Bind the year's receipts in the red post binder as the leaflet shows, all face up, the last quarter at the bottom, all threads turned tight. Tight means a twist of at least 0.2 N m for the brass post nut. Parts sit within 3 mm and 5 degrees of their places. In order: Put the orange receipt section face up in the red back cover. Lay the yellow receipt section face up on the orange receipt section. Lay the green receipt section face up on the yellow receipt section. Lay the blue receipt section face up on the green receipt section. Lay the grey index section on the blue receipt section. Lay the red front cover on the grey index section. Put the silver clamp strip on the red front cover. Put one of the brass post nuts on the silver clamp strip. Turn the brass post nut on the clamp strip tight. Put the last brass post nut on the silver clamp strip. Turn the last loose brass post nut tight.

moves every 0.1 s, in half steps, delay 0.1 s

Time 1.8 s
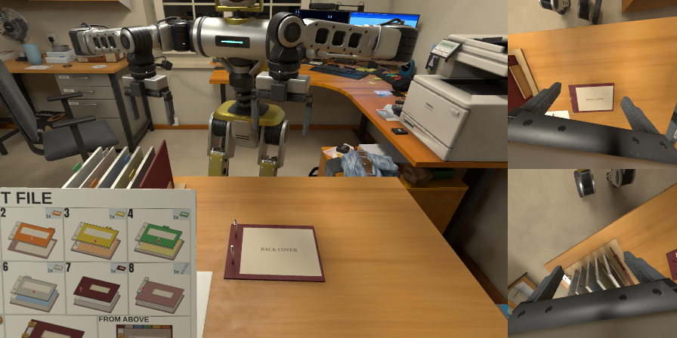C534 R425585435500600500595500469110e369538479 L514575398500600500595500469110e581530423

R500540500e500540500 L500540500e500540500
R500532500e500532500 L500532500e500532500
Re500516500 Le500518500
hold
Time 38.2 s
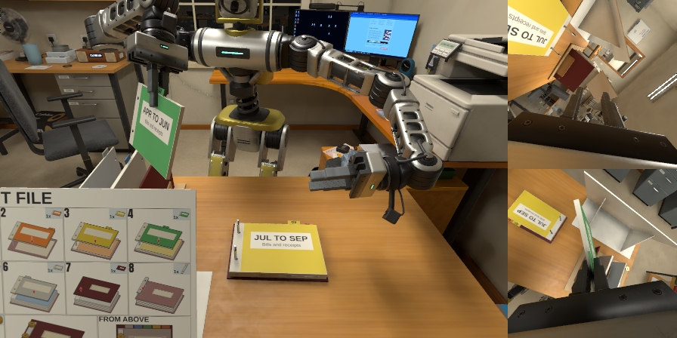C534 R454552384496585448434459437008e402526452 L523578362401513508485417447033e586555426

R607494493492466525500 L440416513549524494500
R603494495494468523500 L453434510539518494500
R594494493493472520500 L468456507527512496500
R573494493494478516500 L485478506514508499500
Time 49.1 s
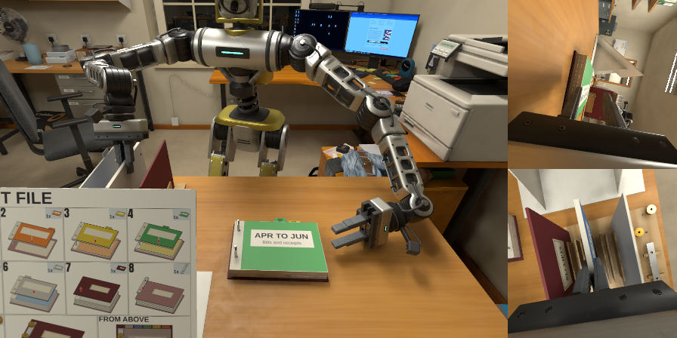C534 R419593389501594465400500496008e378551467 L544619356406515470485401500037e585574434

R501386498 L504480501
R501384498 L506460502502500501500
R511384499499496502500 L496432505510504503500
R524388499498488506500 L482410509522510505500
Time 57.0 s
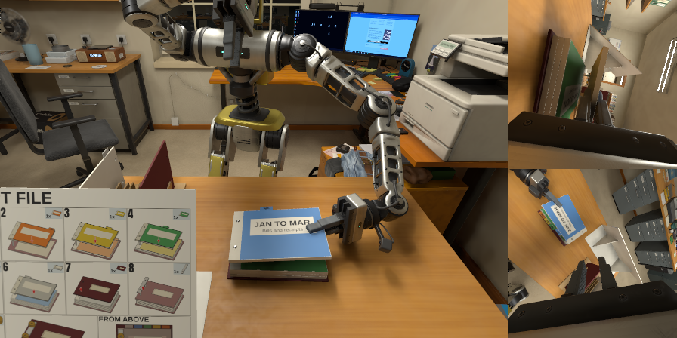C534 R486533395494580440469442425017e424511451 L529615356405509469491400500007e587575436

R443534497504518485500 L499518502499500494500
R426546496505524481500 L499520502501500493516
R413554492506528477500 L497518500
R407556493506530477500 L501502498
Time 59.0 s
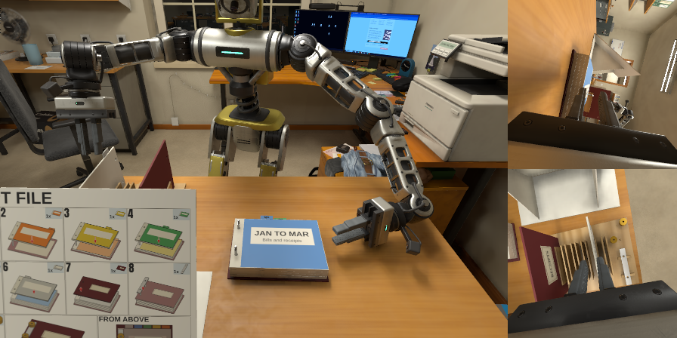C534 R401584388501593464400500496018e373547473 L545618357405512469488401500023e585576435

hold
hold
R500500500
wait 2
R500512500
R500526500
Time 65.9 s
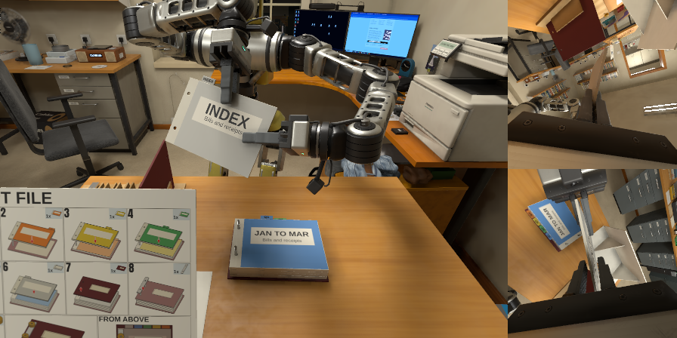C534 R486551382494580440470441425020e426521447 L494563369405511529470442424003e576553419

R502478517
R504460529
R504448539 L503502500499498502500
R505442544 L511512496492494504500
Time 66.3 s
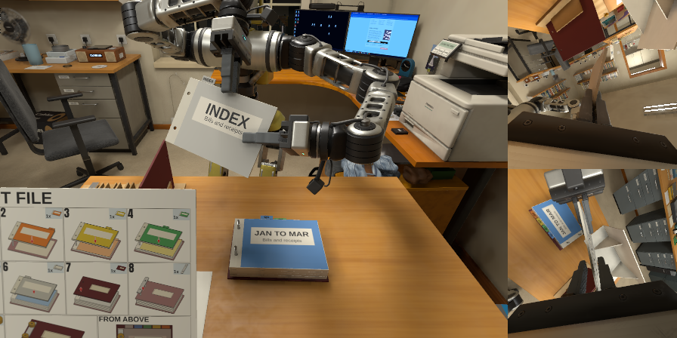C534 R486543388495580440470441425020e425517448 L494563369405511529470441425003e576553419

R507444542 L523526491481490505500
R506456534 L542546483467482509500
R502470523 L559564476454476511500
R501484511 L570576472444472511500
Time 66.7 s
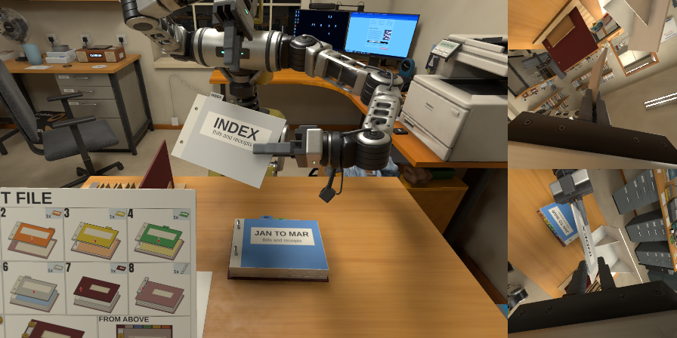C534 R487533395495580440470441425020e425511451 L502572366402511514482424437003e583557425

L572578469440470507500
L575582469438468503500
L575582469439468499500
L569578474444472495500
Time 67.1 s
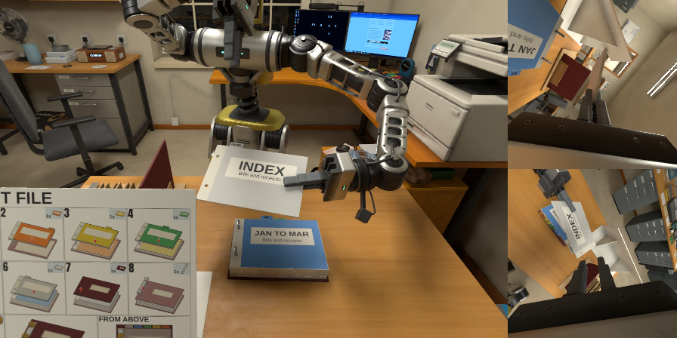C534 R487533395494580440470441425020e425511451 L518590360401510486494404474003e591563434

L560574477453476494500
L541570485468482494500
L523566491480488496500
L508556496
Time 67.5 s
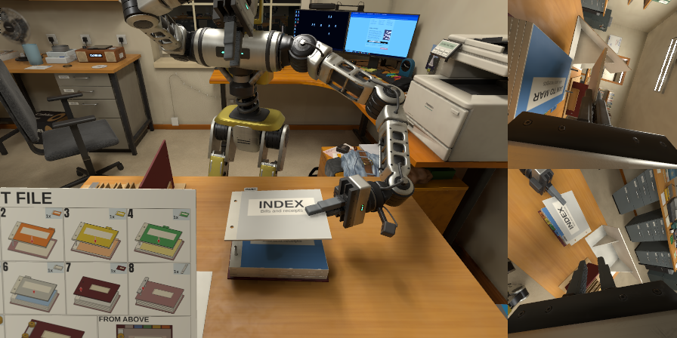C534 R487533395494580440470441425020e425511451 L528605356405508471491400499003e591570437

L503546500
L500526500500500500500
hold
L500500500
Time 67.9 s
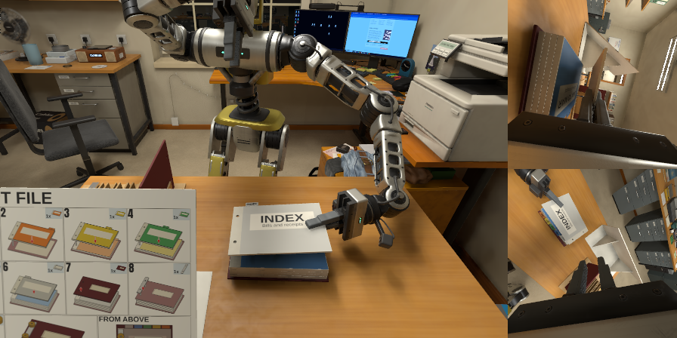C534 R487533395494580440470441425020e425511451 L528611356405508470491400500003e589573437

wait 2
L501502498
L501504496
L500506497
L500508500
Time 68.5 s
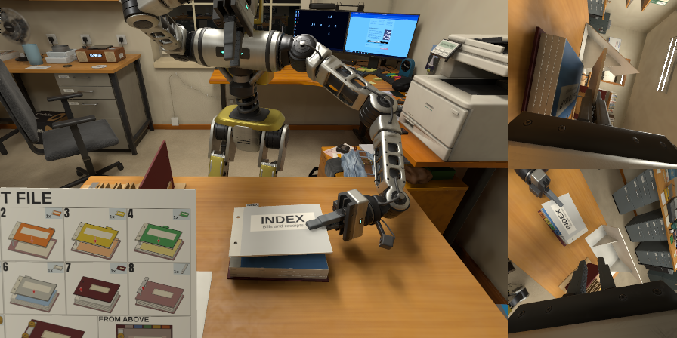C534 R487533395494580440470441425020e425511451 L528612356405508470491400500003e588574436

L500510500
L500512500
L500512500
L500512500
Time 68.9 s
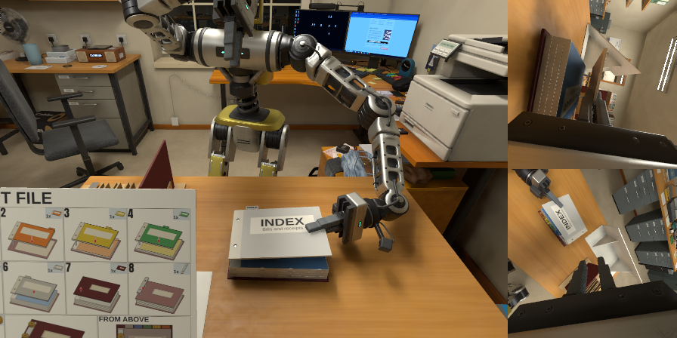C534 R487533395494580440470441425020e425511451 L529614356405508470491400500003e586576436

hold
hold
hold
hold
R486514498502508494500 L500506500498500496500
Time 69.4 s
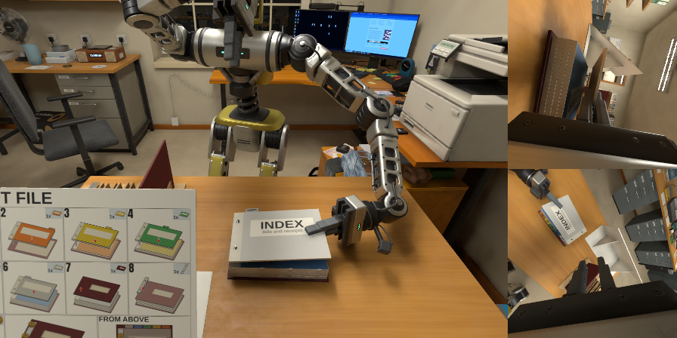C534 R487533395494580440470441425020e425511451 L528615356405508470491400500003e586576435

R468528497503516487500 L500512500499500492517
R447548495505528478500
R433564493509538471500 L503502500
R424574491510544466500 L517502501
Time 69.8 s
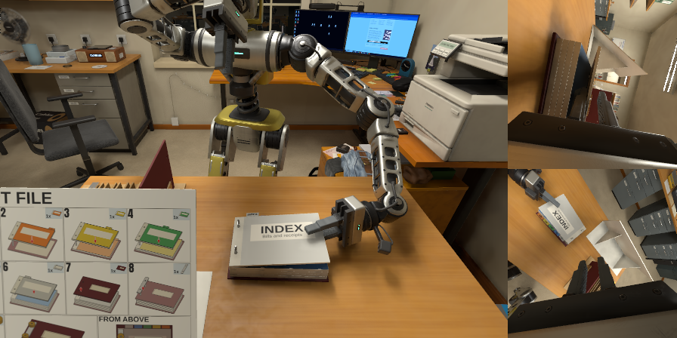C534 R479540394495582443452448429020e415518450 L528617356405512470487401500020e586576435

R418578492511548465500 L536502501
R417578493511550468500 L551500498
R417578493511550468500 L557498498
R418578492513550469500 L552498499
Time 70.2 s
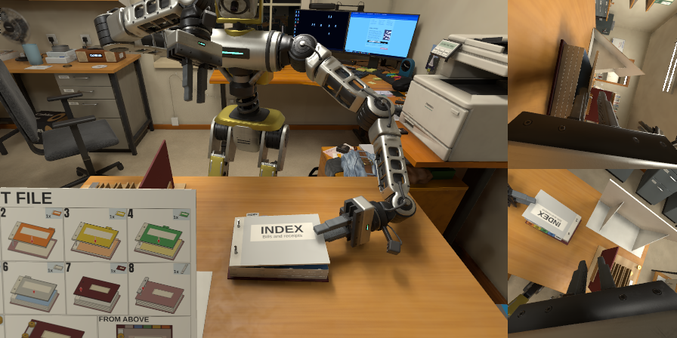C534 R462557393498588452420470449020e400531452 L537617356405512470487401500020e586575435

R417578491513550472500 L544500500
R421576492512550473500 L526500500
R427570494512548476500 L508500499
R441554495510536482500
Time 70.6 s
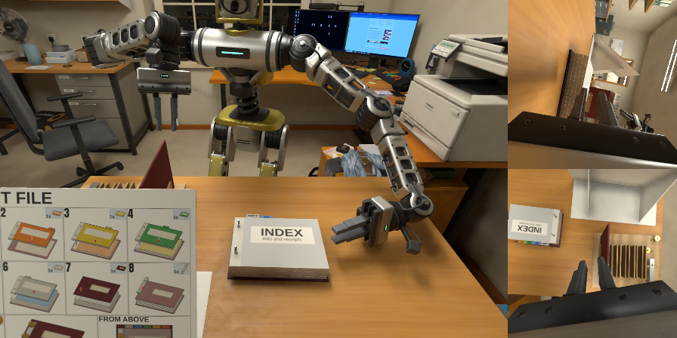C534 R444573390500592461402492481020e389542457 L544617356405512470488401500020e585576435

R461536496506524489500 L500502500
R481518497504512495500
R494506501501504498500
hold
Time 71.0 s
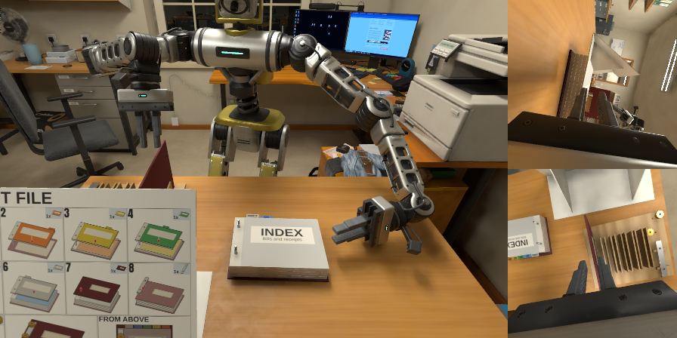C534 R437580390501594465400500496020e387545459 L544617356405512470488401500020e585576435

R500498500
hold
hold
hold
R500512500
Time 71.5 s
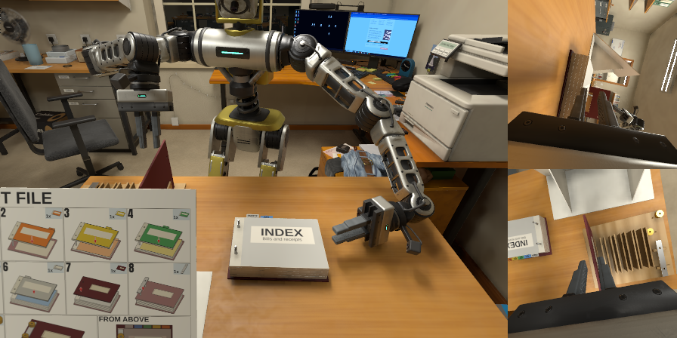C534 R437580390501593464400500496020e387545459 L544617356405512470488401500020e585576435

R500526500
R500540500
R500546500
R500550500
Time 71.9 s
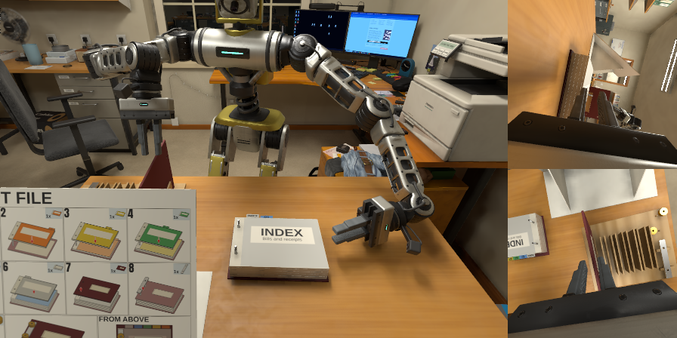C534 R437587390501593464400500496020e386549459 L544617356405512470487401500020e585576435

R498548499
R500542500
R500532500499500502480
R500516500
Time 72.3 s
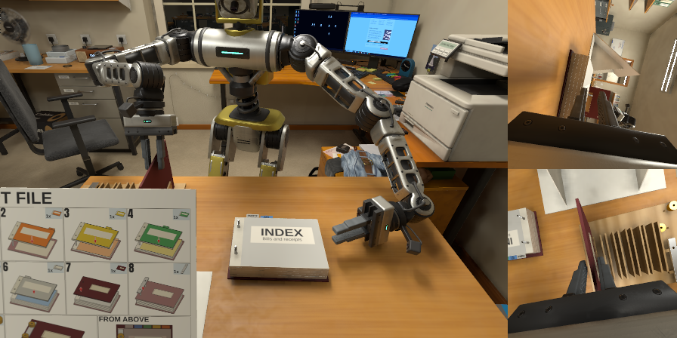C534 R437596390501593464400500496009e386553460 L544617356405512470487401500020e585576435

R500504500500500500500
R500504500 L500500500
R500500500
R500486500
R500466500
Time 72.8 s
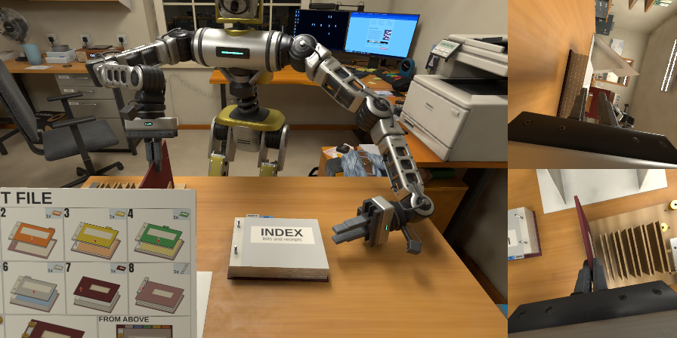C534 R437596390501593464400500496004e386553460 L544617356405512470487401500020e585576435

R501434498
R500412500 L502496501500500500514
R500398500 L504482501e514480502
R500394500 L506462502503502500500e525468508
